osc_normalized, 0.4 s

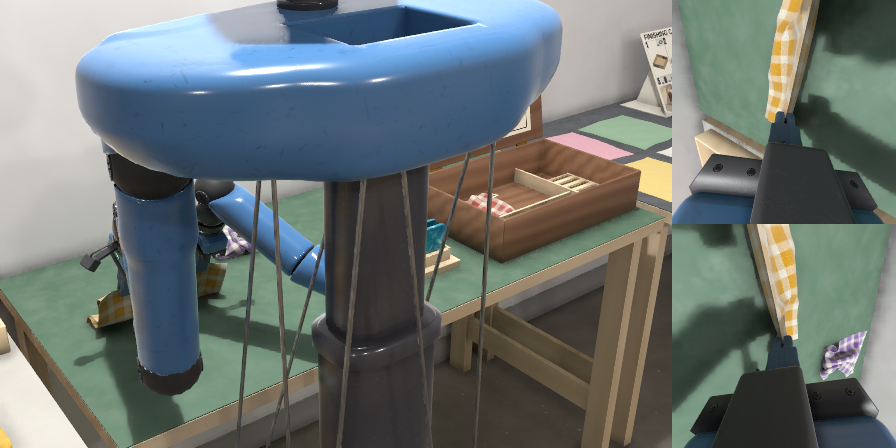R 510 -42 891, 44 0 -90, 90 0 44, 2. L 511 115 892, 44 0 -90, -90 1 -44, 2. Base. Camera -866 615 1678, 73 -54 -42, -59 -80 -1

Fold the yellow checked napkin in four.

[-0.155, -0.001, -0.130, 0.010, -0.133, 0.001, 0.95, -0.154, 0.002, -0.131, -0.011, -0.125, -0.001, 0.94, 0.000, 0.000, 0.000]
